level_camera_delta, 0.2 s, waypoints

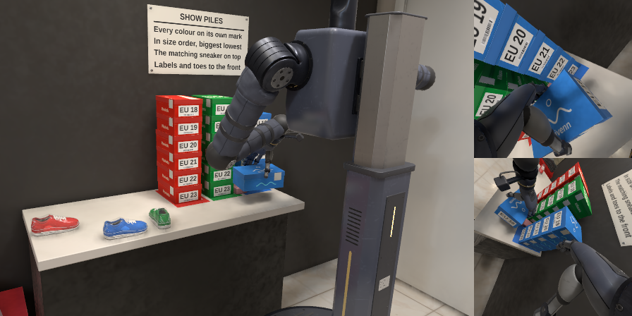R 303 185 1618, -3 93 37, -98 5 -20, 96, tips 15 -25 116, 21 118 116, 4 120 117, -12 120 113, -28 115 94. L 96 393 1414, -21 96 -16, 39 -6 -92, 96, tips 17 15 121, 21 -111 121, 4 -107 125, -13 -106 121, -28 -103 103. Base. Camera 508, 1 23 97, 100 -4 0

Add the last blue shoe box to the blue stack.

R500500500500500500499t499500500i500500500m500500501r500499501l500501499 L507465493500518500498t497489502i500511504m500505501r500506501l500500500 B500500500
